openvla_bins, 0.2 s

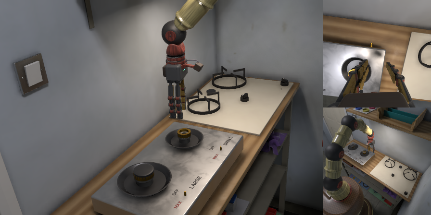R 66 5 1251, 9 90 42, 37 -43 82, 60. Base. Camera 699, -10 -90 -43

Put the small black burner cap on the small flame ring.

142 115 161 128 128 128 115 128 128 128
